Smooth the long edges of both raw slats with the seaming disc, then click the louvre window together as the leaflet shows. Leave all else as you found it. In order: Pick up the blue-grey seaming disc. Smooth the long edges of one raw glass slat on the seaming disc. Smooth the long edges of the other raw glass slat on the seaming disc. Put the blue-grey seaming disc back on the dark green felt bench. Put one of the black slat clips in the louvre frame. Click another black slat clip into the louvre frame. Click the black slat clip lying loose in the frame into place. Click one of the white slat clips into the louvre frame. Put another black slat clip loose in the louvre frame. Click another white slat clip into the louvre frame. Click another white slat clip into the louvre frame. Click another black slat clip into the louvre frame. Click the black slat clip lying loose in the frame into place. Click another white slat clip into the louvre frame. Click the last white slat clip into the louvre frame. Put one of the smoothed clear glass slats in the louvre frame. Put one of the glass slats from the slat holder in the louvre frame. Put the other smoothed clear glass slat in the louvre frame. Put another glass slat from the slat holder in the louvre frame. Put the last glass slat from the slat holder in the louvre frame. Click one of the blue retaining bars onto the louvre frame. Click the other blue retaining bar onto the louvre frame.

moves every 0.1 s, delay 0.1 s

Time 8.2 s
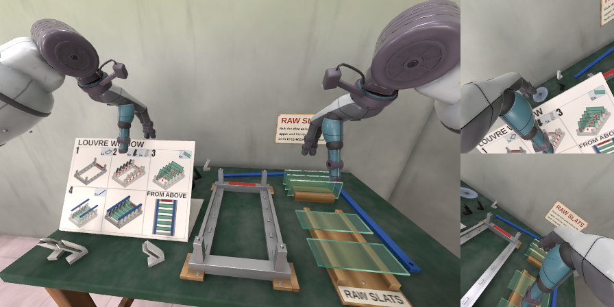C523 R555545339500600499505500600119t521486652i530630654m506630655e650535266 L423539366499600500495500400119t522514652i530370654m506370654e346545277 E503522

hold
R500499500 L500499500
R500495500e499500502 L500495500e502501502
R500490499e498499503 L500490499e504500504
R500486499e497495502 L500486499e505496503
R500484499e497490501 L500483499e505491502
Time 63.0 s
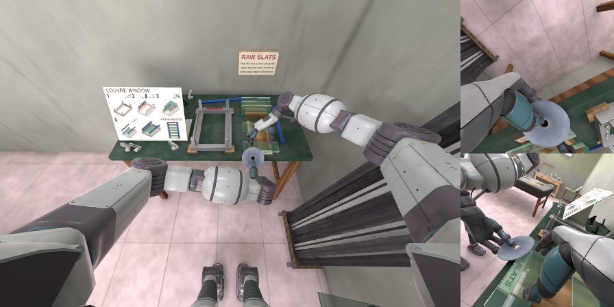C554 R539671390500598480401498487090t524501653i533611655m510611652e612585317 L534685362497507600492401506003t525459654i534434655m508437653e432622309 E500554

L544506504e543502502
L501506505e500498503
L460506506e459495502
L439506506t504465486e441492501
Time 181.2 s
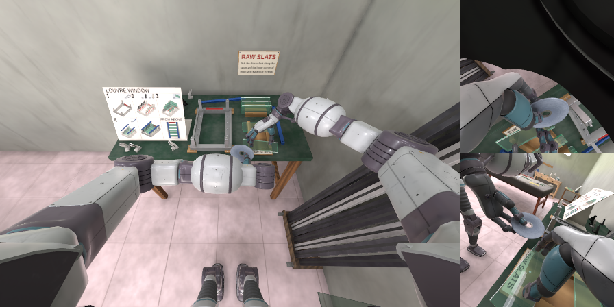C554 R539671388500598480401498488088t525503653i533612655m509610652e613590313 L515665361492521597507403522000t521453653i533434655m505437653e417618309 E500554

L502504505
L502503504
hold
L501502503t503471488m502516490
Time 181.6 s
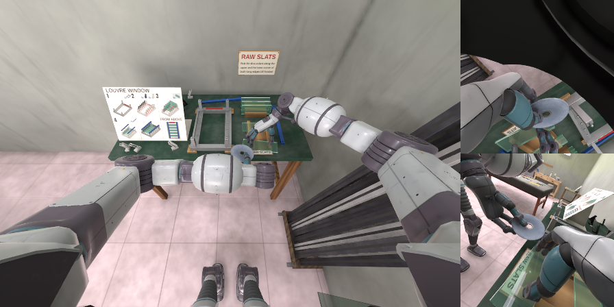C554 R539671388500598480401498488088t526503653i533612655m509611652e613590313 L515666361492521597507403522000t521453653i533434655m505436653e417618309 E500554

L501502503
L518502503
L541502503m499514492
L558502503
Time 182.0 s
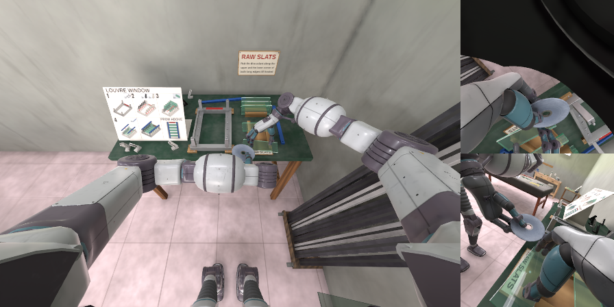C554 R539671388500598480401498488088t525502653i533611655m509610652e614590313 L523666362492521597507403521000t521453653i533434655m510436653e424619311 E500554

L562503503t501472489m497513493
L562502503
L559502503
L526502502t504471488m500516490
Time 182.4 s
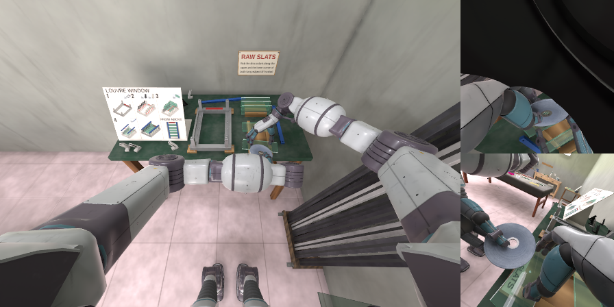C554 R539671388500598480401498488088t526503653i533611655m509611653e613590313 L547666362492521597507403521000t519454653i533435655m506436653e448620312 E500554

L481503501e479497503
L446504502
L438502503m499514491
L439503503
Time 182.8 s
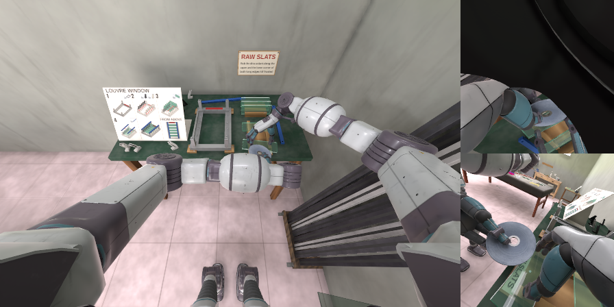C554 R539671388500598480401498488088t526503653i533612655m509610652e614590313 L533666362492521597507403522000t519454653i533435655m508436653e434619312 E500554

L443502503
L474503504
L519503503
L554503502
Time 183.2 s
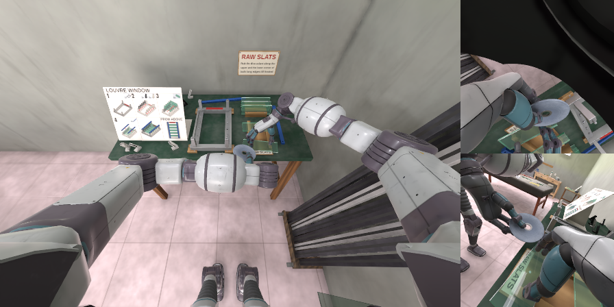C554 R540671388500598480401498488089t525502653i533612655m509609652e614591313 L523666362493521598507403522000t519454653i533435655m508436653e424618311 E500554

L563502503
L563502503
L559502503
L526502502
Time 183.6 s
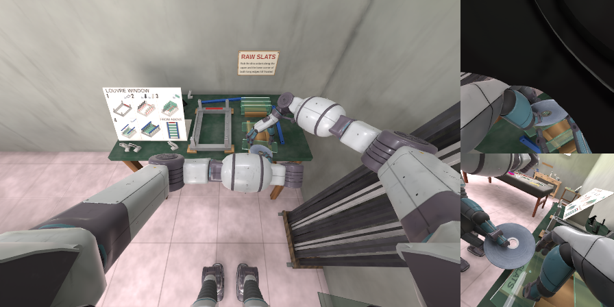C554 R539671388500598480401498488088t526503653i533611655m509611653e613590313 L547666362492521597508403521000t519454653i533435655m508436653e448619312 E500554

L481502502
L446504503
L438503503
L439502503
